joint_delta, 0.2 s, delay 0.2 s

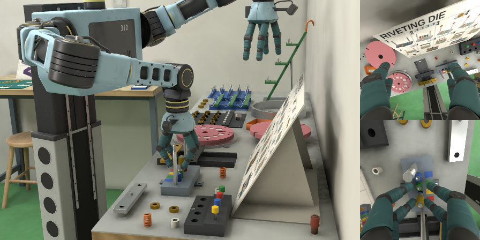R joints 87 32 -104 116 -100 77 72, 370 -65 890, 0 0 -100, -97 -24 0, 25, tips 19 -20 131, 19 21 131, -19 15 130, -19 -15 130. L joints 120 32 -103 82 -66 97 -41, 508 150 1150, 0 0 -100, 0 -100 0, 112, tips 19 66 131, 19 -66 131, -19 -66 131, -19 66 131. Torso joints 716. Base. Camera 1009 -1029 1302, -53 81 -25, 84 54 -4

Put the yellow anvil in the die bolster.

R494498496496494495500500i500500500m500492497r500508497 B500500500
